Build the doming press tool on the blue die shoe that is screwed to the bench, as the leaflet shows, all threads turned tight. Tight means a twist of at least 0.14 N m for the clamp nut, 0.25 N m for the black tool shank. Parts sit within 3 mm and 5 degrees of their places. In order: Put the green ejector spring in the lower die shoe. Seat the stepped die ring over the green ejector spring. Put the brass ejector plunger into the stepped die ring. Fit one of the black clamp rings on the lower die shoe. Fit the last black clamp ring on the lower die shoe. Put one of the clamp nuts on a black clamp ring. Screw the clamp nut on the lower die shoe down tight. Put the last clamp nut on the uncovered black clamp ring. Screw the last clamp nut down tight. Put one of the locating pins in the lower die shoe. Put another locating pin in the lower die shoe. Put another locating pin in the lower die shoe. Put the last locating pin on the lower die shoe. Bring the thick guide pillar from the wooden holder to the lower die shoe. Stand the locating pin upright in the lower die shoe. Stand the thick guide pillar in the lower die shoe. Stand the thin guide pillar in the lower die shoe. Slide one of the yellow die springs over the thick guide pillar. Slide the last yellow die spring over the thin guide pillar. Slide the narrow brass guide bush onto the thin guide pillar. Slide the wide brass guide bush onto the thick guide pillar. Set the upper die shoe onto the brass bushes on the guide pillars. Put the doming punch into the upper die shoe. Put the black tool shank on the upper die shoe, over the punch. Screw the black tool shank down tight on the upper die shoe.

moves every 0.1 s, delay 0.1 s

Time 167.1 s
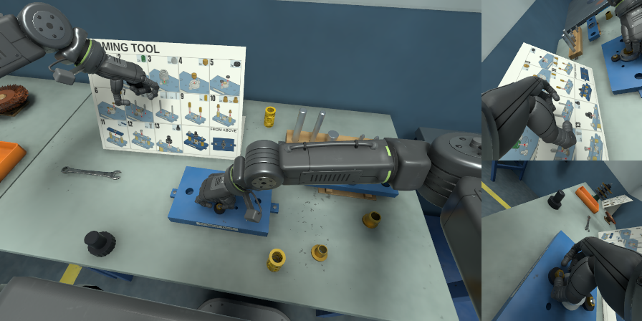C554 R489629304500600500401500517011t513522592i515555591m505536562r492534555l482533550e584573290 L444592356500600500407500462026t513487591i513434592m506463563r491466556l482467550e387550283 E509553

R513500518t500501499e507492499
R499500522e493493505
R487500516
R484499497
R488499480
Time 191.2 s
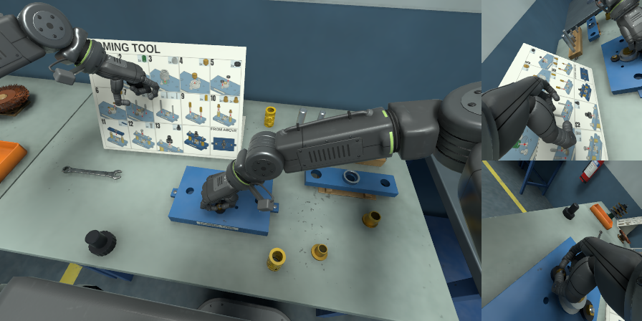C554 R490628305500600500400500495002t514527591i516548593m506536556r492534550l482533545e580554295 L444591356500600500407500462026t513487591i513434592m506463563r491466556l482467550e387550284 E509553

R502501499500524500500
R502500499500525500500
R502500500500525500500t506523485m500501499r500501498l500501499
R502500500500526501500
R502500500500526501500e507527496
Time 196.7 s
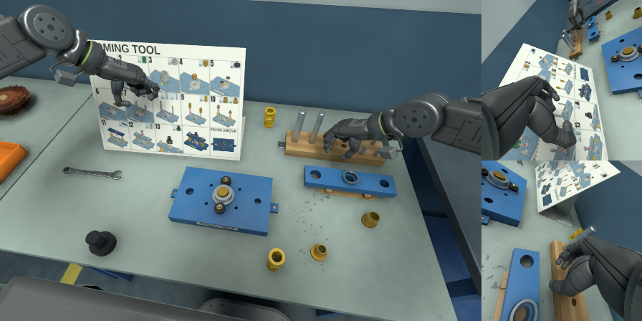C554 R567616337499600499428500570026t513519604i520559605m505559605r492534555l482533550e621551261 L444592356500600500407500462026t513487591i513434592m506463563r491466556l482467550e387550284 E509553

R560501525501504500500e499507502
R547507520501503500500e497508506
R531513513500503499500e496510506 Le501501502
R516513506500502499500e497509504
R507508502e498505503
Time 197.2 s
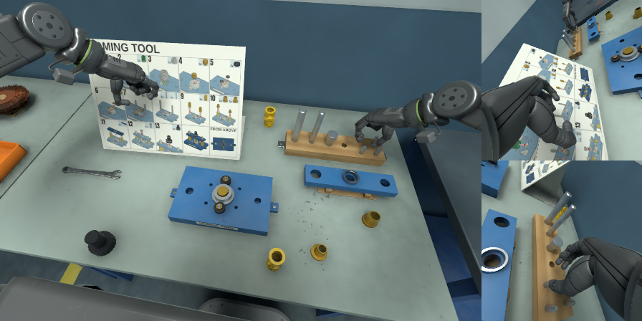C554 R589617346499600500432499573027t513519604i520559605m505559605r492534555l482533550e621554261 L444591356500600500407500462026t513487591i513434592m506463563r491466556l482467550e387550284 E509553

hold
hold
hold
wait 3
R499499499
hold
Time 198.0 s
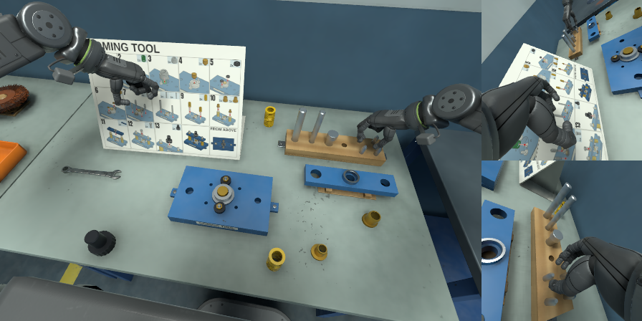C554 R591619347500600500433500574027t513519604i520559605m505559605r492534555l482533550e621555261 L444591356500600500407500462026t513487591i513434592m506463563r491466556l482467550e387550284 E509553

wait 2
R500513499t500503500i500498500m500498500
R500524500t500505500i500496500m500496500
R500525500t500505500i500496500
Rt500504500i500496500m500496500
Rt500504500i500496500m500496500
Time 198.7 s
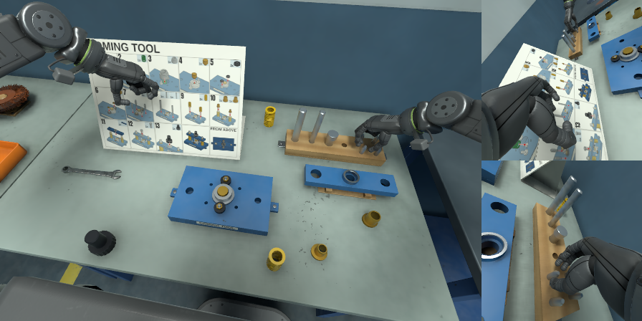C554 R591624347500600500433500574019t513523604i520555605m505555605r492534555l482533550e620557262 L444591356500600500407500462026t513487591i513434592m506463563r491466556l482467550e387550284 E509553

Rt500504500i500496500m500496500
Rt500504500i500496500m500496500
Rt500504500i500495500m500496500
Rt500504500i500495500m500496500
Rt500499500i500495500m500495500
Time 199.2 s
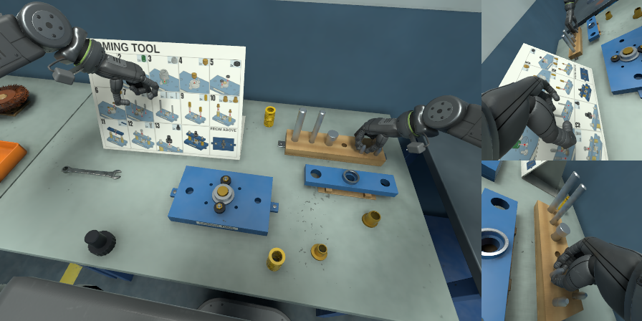C554 R591626347500600500433500574008t513529605i520549605m505550605r492534555l482533550e620558263 L444591356500600500407500462026t513487591i513434592m506463563r491466556l482467550e387550284 E509553

Rt500503499i500499500m500499500
Rt501509497i499498499m500499499r500500499l500500499
R500497499t501511497r500500497l501500498
R500494499i499496498m499497498
R500491499m499495498r500500498l501500498
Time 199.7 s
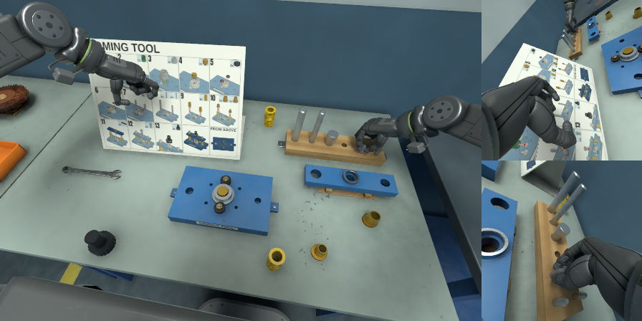C554 R591626347500600500433500574005t513530604i520548606m506549605r492534554l482533549e620558263 L444591356500600500407500462026t513487591i513434592m506463563r491466556l482467550e387550284 E509553

R500488499t500507498r500500498l500500498
R500485499r500500498l500500498
R500482498500499500500
R499475498500496500500m500497499r500501498l500501498
R496467498500491500500e500488501
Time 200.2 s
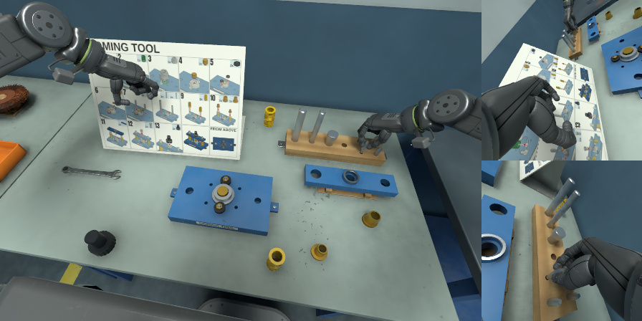C554 R591621347500600500432500574004t513530604i520547605m505548605r492534551l483533546e620556262 L444591356500600500407500462026t513487591i513434592m506463563r491466556l482467550e387550284 E509553

R487461495500485500500e498487503
R475460493500480500500e495486508
R459469489500477500500m500496498r499501499l500501499e493489510
R446481486500476500500e490493515
R436492482500476500500e488496517
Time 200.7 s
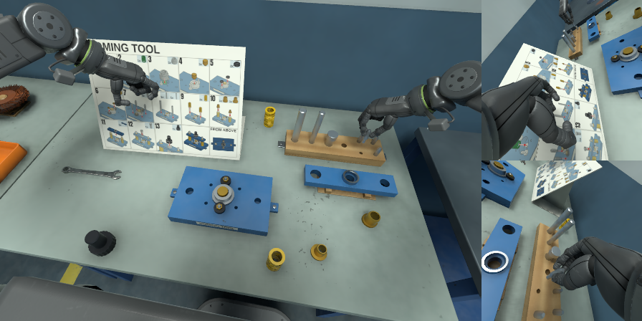C554 R584608346500600500419500559005t513530604i520547605m505548605r492535549l482534544e620552263 L444592356500600500407500462026t513487591i513434592m506463563r491466556l482467550e387550284 E509553

R432499481500476500500
R430502480500476500500
R429503480499476501500
R429504480499477501500e474502530
R429504481500477501500e470502532
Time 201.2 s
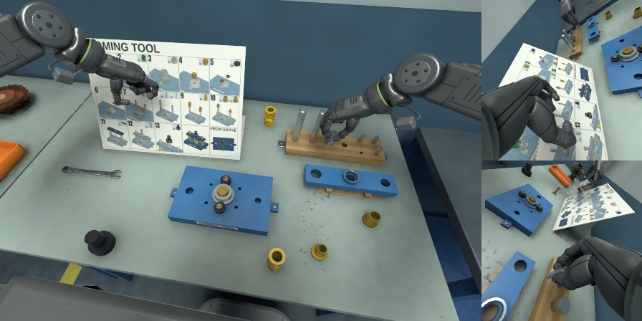C554 R558606340501600500404500529004t513530604i520547605m505548605r491536548l482535544e614551270 L444591356500600500407500462026t513487591i513434592m506463563r491466556l482467550e387550284 E509553

R429504481500477501500e467503532
R429504480500477501500e463503532
R429504480500477500500
R430504480500477500500
R430503480500477500500
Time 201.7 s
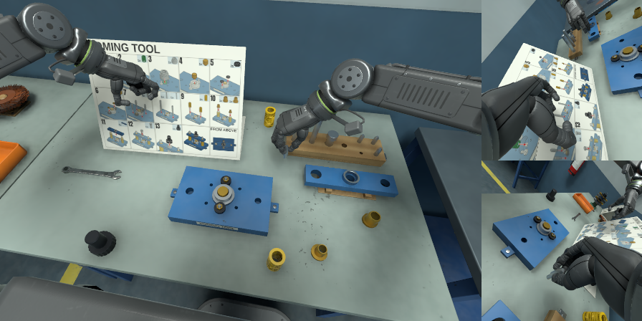C554 R529608333500600500400500497004t513530604i520547605m505548605r491536548l482535544e601551283 L444591356500600500407500462026t513487591i513434592m506463563r491466556l482467550e387550284 E509553

R430503480500477501500e447508528
R430503481501477501500e442508526
R431505481501477501500e440509522
R435511482501477501500e438514518
R443519483500477501500e439520513
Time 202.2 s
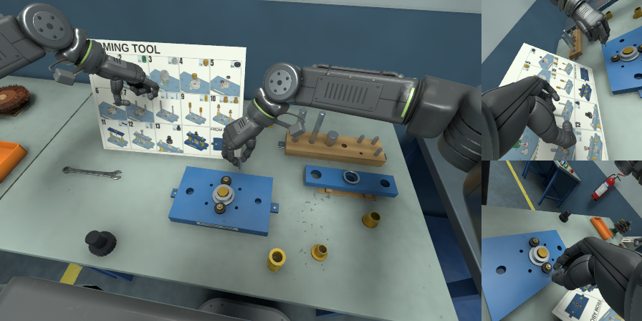C554 R500611326500600500406500466004t513530604i520547605m505548605r491536548l482535544e580555295 L444592356500600500407500462026t513487591i513434592m506463563r491466556l482467550e387550284 E509553

R461525488500481501500e453523507
R478528492500486501500e467521503
R492521496e482516501
R498512498501496500500
hold
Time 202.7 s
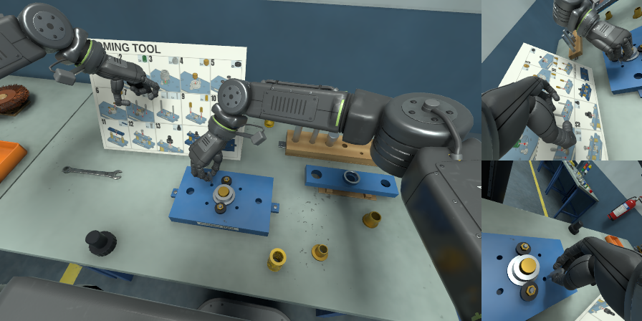C554 R485620322500600499417499444004t513530604i520547605m505548605r491536548l482535544e563562298 L444592356500600500407500462026t513487591i513434592m506463563r491466556l482467550e387550284 E509553

hold
hold
hold
hold
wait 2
R502499499
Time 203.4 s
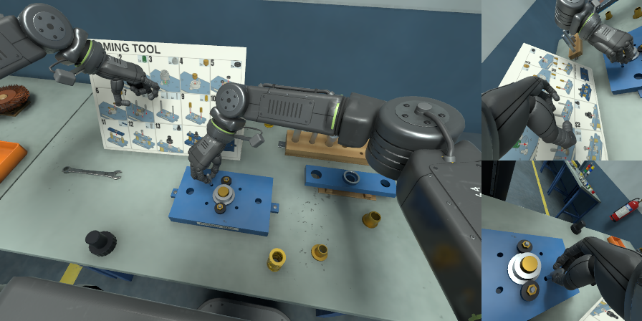C554 R484621322500600500418500442004t513530604i520547605m505548605r491536548l482535544e562563298 L444592356500600500407500462026t513487591i513434592m506463563r491466556l482467550e387550284 E509553

hold
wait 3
R501502498
R501504498t499507498
R502507499
R502508499
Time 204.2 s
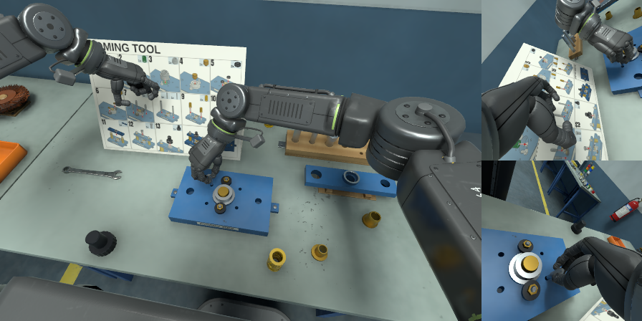C554 R485622322500600500418500442005t513530604i520547605m505548605r491536548l482535544e563563298 L444592356500600500407500462026t513487591i513434592m506463563r491466556l482467550e387550284 E509553

R502511499
R502512499
R502510499
hold
hold
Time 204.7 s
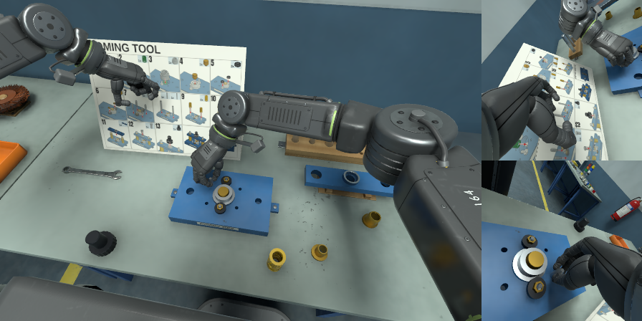C554 R485626322500600500418500442005t512530604i520547605m505548605r491536548l482535544e562566298 L444592356500600500407500462026t513487591i513434592m506463563r491466556l482467550e387550284 E509553

Rt500505499i499497500m500497499l500500501
Rr500500501
hold
Rt500503499i500499499m500499499
Rt500500499i500500499m500500499r500500499l500500499
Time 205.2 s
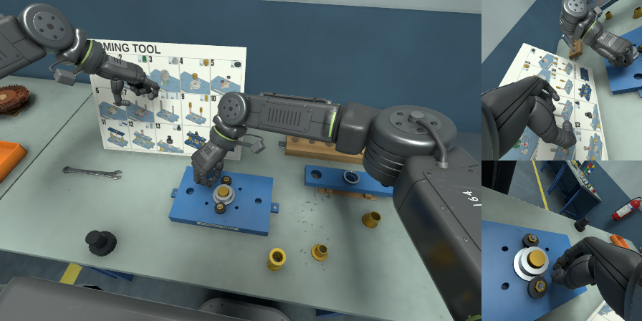C554 R485627323500600500418500442005t512530605i519547606m505548605r491536549l482535545e562566298 L444592356500600500407500462026t513487591i513434592m506463563r491466556l482467550e387550284 E509553

Rt500499500i500501500m500501500
Rt500498500i500502500m500502500
Rt500498500i500503500m500502500
Rt500497500i500503500m500503500
Rt500493500i500509500m500508500r500499502l501499502
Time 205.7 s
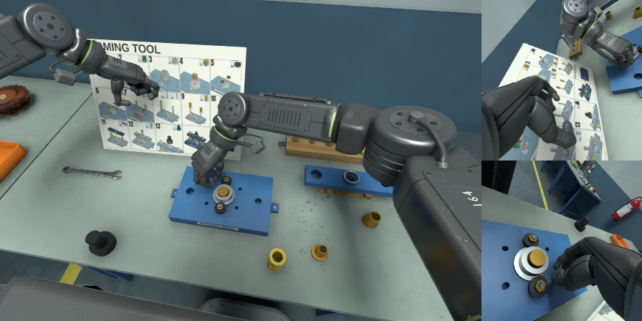C554 R485627323500600500418500442010t512527605i520550605m505550605r491535548l481535544e562566298 L444592356500600500407500462026t513487591i513434592m506463563r491466556l482467550e387550284 E509553

Rt501493500i500509500m500509500r500499504l501498503
Rm500506501r500499503l501498503
Rl500499504
Rr500500502l500500503
hold
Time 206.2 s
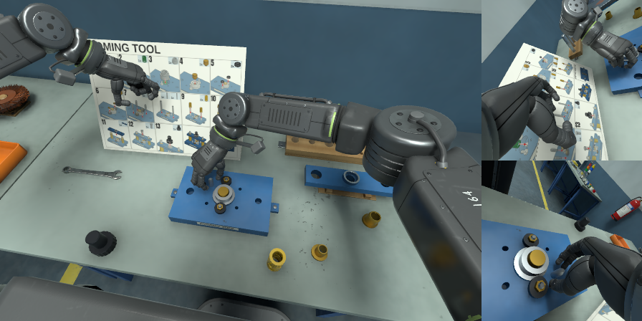C554 R485627323500600500418500442026t513520605i520559605m505559606r491534552l482532548e562566298 L444592356500600500407500462026t513487591i513434592m506463563r491466556l482467550e387550284 E509553

Rr500500502
R501498499r500500502l500500501
R501492499
R501481499
R508470500500504500500r500500501e512482501
R520462502500510500500e526474500
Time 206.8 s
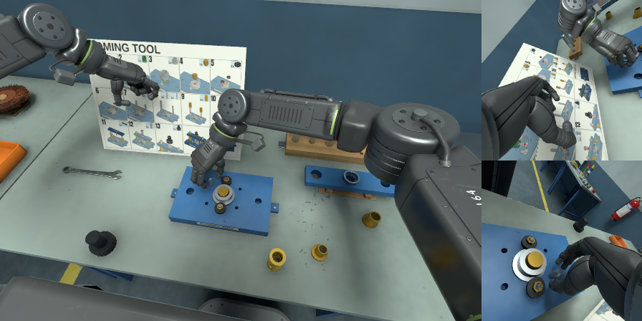C554 R485624323500600500418500443027t513520605i520559605m505559606r491534555l482533550e563565298 L444592356500600500407500462026t513487591i513434592m506463563r491466556l482467550e387550284 E509553

R537465506500515500500e543475495
R554477510500518500500e554482489 Le501499501
R566489513500518500500e558490484
R572497514499518500500e560495478
R574500514499517500500e557498475
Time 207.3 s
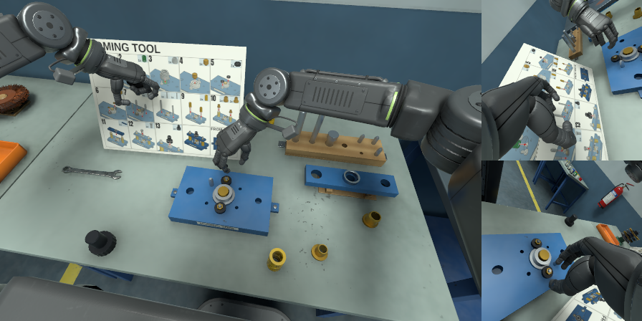C554 R503613326500600501408500461027t513520605i520559605m505559606r491534555l482533550e579557295 L444592356500600500407500462026t513487591i513434592m506463563r491466556l482467550e387550284 E509553

R574501514499518500500e552499474 Le501500502
R574501514500518500500e548498472
R574500514500518500500
R574501514500517500500
R574501514500517500500
